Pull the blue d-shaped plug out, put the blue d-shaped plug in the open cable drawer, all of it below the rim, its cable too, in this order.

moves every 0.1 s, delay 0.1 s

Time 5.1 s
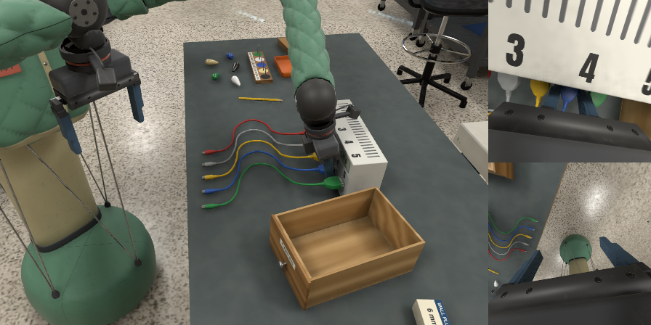C541 R444601384500600500432500427110e338563318 L552664430526596503513500401030e521570548

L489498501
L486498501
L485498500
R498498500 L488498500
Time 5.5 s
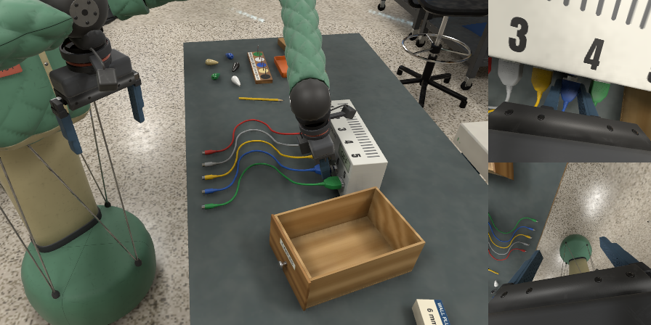C541 R443601384500600500432500427110e337563318 L549664430526596503513500401030e521570549

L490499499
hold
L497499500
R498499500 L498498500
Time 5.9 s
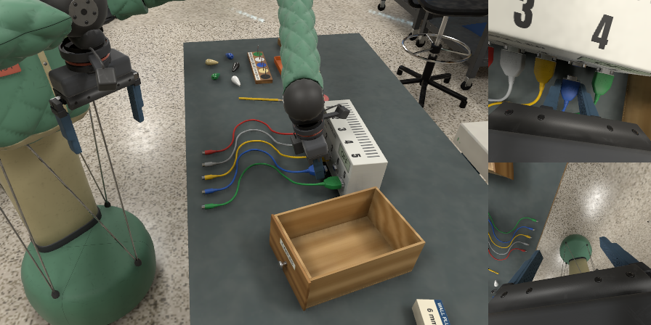C541 R444601384500600500432500427110e338564318 L546664430526597504513500401030e521570548

hold
hold
hold
L499498500
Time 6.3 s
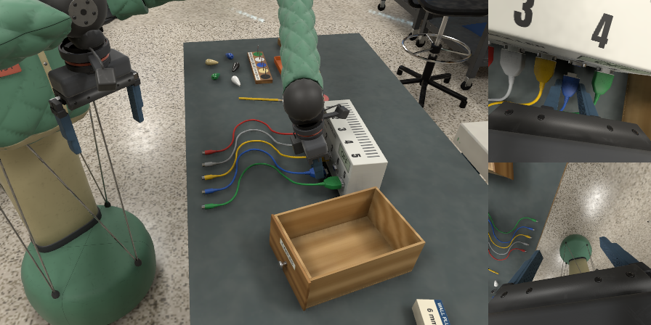C541 R443601384500600500432500427110e338564318 L546664430526596503513500401030e521570548

L498498499
hold
hold
hold
L496487500e500496494
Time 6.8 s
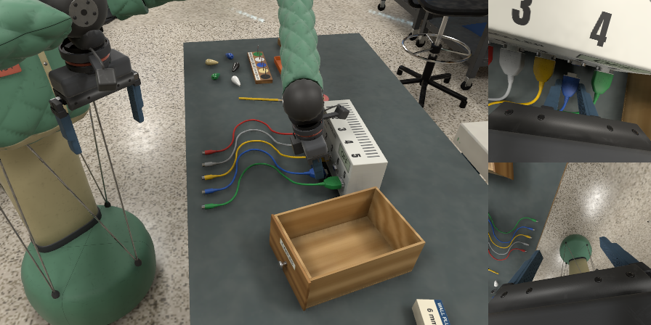C541 R443601384500600500432500427110e338564318 L546664430526597504513500401030e521570548

L493474500e498489496
L490460499e497486498
L487452499500501500500e496484499
L485447498500502501500e496483499
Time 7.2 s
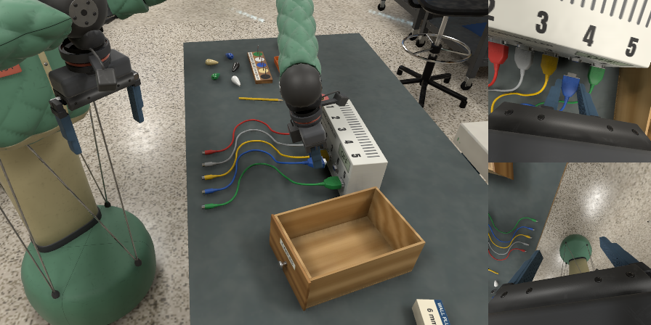C541 R443601384500600500432500427110e338564318 L543650429526596503513500401030e519564551

L484447498500502501500e496483498
L483448498500502500500e496484497
R499499500 L483448497500503500500e495482495
L484448496501503500500e495482493
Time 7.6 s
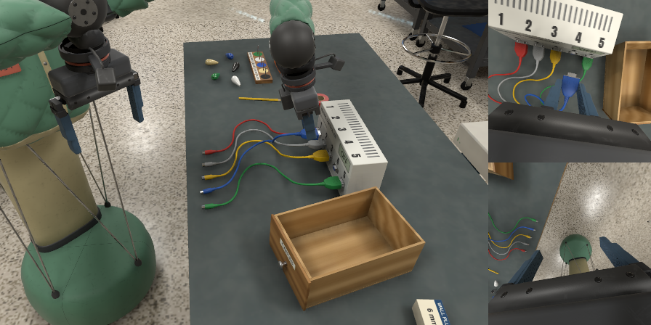C541 R443601384500600500432500427110e338564318 L536628428526597502509499400030e516555553

L485447494501504500500e495482491
L487447491500505500500e495482488
L491447488500505500500e495481485
L495448484500506500500e495482480
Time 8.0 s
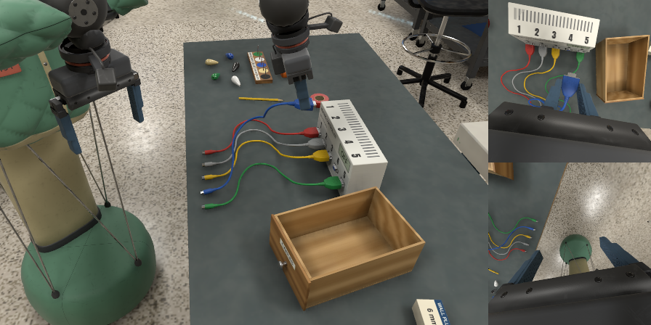C541 R443601384500600500432500427110e338564318 L531606425526597500502500400030e513547552

L498449480500507500500e496484476
L501450477500508500500e496484473
L504451475500509500500e495483469
L507454472500509500500e495485466
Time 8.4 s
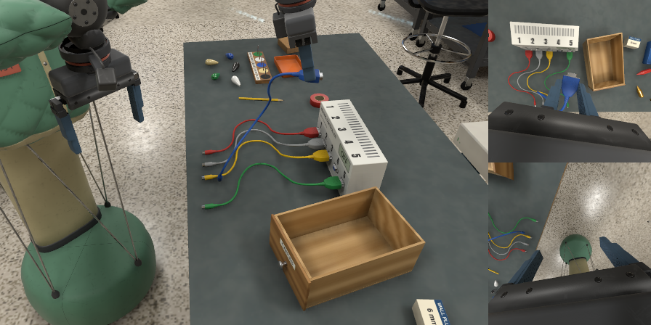C541 R444601384500600500432500427110e338564318 L532586415525597497491500400030e511539544

L509456471500509499500e495488464
L510456468500510499500e495489460
L510458466500510499500e494490457
L512463463500511500500e494492453
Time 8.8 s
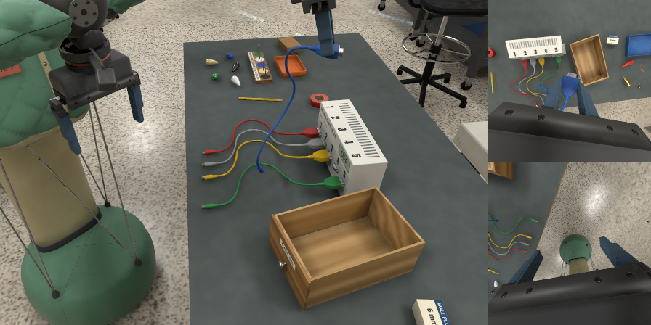C541 R444601384500600500432500427110e338563318 L537568402525597494477500403030e508532530

L513468460499512500500e493495450
L514474456499512499500e492499446
L515480454500513499500e491503441
L516486451500514499500e490507436
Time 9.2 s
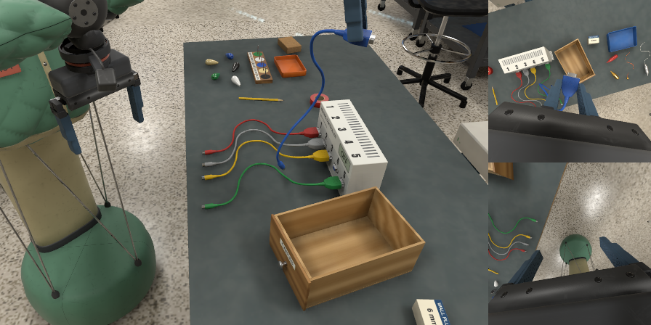C541 R443601384500600500432500427110e338563318 L544557384523597490459500409030e505530511

L517491451499514499500e489511435
L517496451499513499500e486515433
L517498451499513499500e483518428
L516499451500513499500e476521423
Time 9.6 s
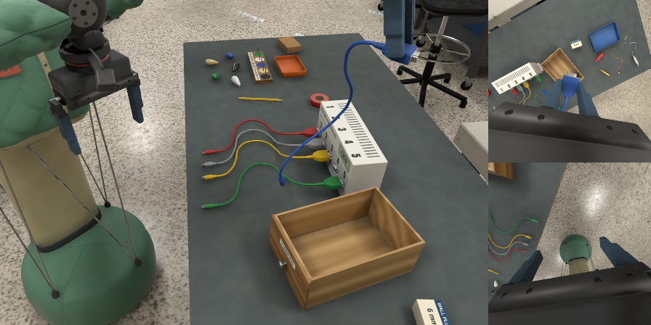C541 R443601384500600500432500427110e338563318 L552555362520597485442499419030e499533487

L516499454500512499500e469523418
L512499463500510499500e465524425
L508500475499507499500e468521435
L504500490499504499500
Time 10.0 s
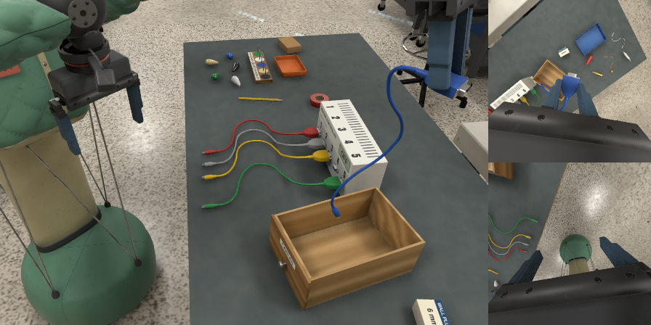C541 R443601383500600500432500427110e338563318 L558555345517597482430499428030e489539463

hold
L499499505500500499500
hold
hold
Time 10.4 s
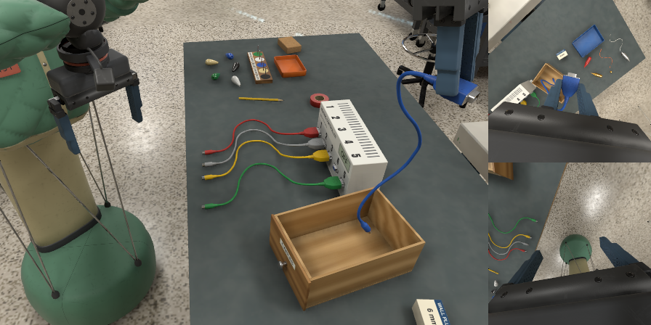C541 R443601384500600500432500427110e338563318 L558555345518597482429500429030e488539462

hold
hold
hold
L499498504
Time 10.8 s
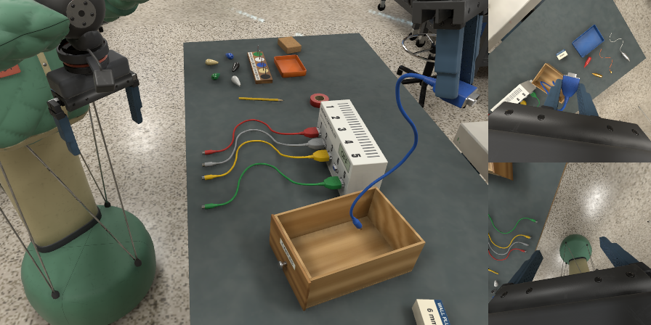C541 R443601383500600500431500427110e338563318 L558555344518597482429500429030e488539461

hold
hold
hold
L498500503
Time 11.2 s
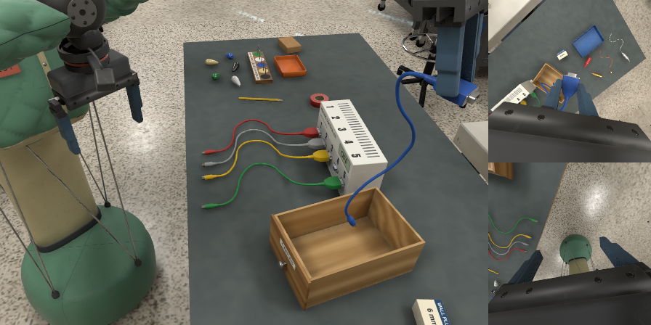C541 R443601384500600500432500427110e338563318 L559555345518597482430500429030e488539461

hold
hold
hold
hold
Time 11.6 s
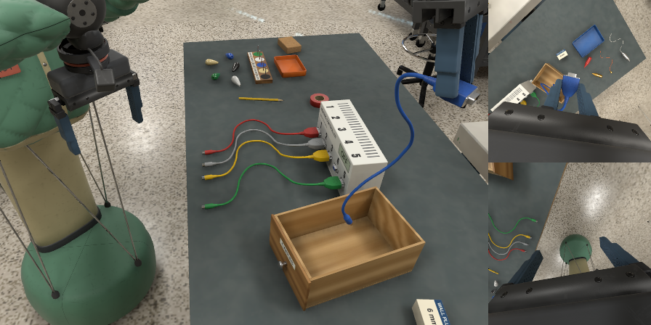C541 R443601384500600500432500427110e338563318 L558555345518597482430500429030e488539461

hold
hold
hold
hold
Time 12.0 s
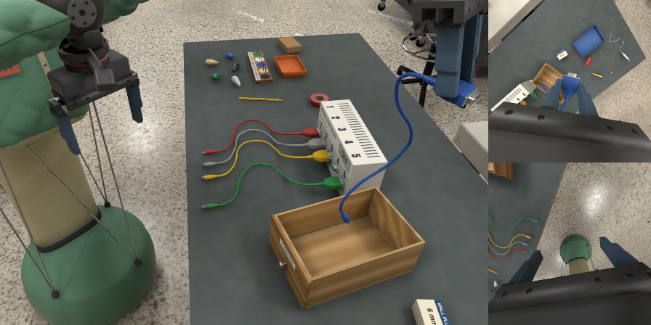C541 R443601384500600500432500427110e338563318 L558555345518597482430500429030e488539461

hold
hold
hold
hold
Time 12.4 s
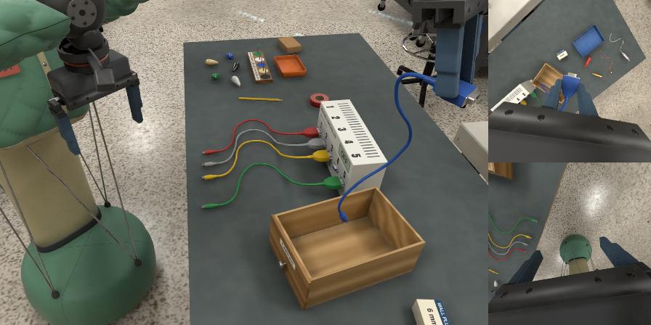C541 R443601384500600500432500427110e338563318 L558555345518597482430500429030e488539461

hold
hold
hold
hold
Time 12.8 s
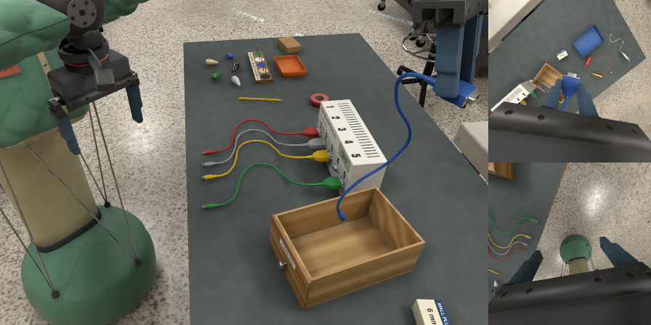C541 R443601384500600500432500427110e338563318 L558555345518597482430500429030e488539461

hold
hold
hold
hold
